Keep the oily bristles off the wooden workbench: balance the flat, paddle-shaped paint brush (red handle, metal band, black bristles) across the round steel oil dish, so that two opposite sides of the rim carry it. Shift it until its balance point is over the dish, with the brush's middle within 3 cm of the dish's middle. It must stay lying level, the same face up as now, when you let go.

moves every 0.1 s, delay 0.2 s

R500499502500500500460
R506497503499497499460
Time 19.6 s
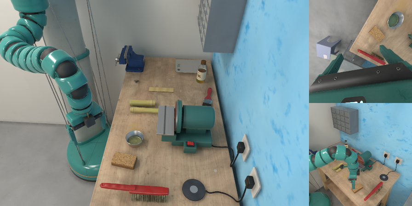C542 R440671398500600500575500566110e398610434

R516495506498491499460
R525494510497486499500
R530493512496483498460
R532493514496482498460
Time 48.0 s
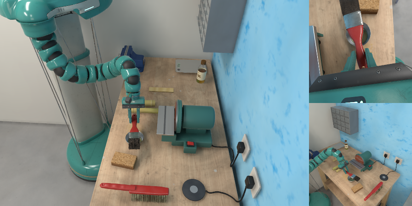C542 R475719460502591458400500496028e445682528

R500515501
R500512501
R500509501
R500506501
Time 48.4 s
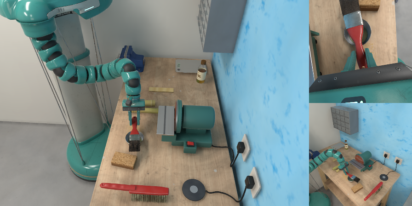C542 R475724460502591458400500496028e444685528

hold
hold
hold
R499500501500500500526
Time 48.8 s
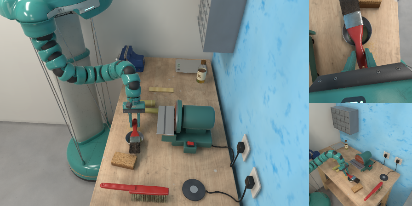C542 R475727460502591458400500496028e443687528

hold
hold
hold
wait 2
R500494502
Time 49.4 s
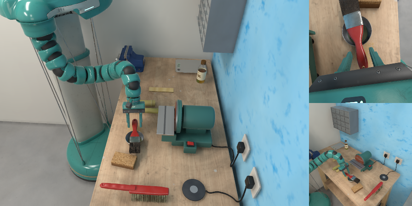C542 R475727460502591458400500496054e443688529

R500484503
R500473505
R499465508
R499463511
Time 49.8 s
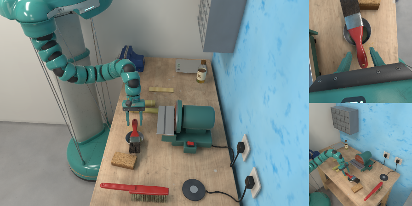C542 R475723461502591458400500496054e444686529

R499464513
R500467512e506476509
R500471511e503475508
R499480508e500481506
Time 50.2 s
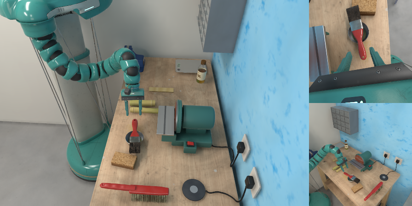C542 R475708465503591458400501495054e447677532

Re500490499
R501499501
hold
hold
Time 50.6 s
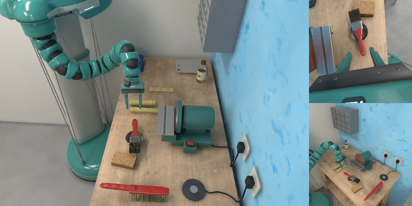C542 R475701467502591458400500495054e448669534

hold
hold
hold
hold
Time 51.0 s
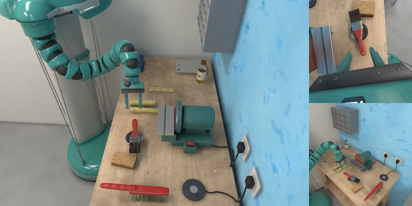C542 R475701467502591458400500496054e448669534

hold
hold
hold
hold
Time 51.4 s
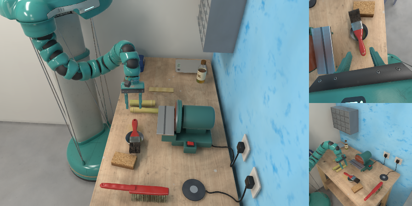C542 R475701467502591458400500496054e448669534

done
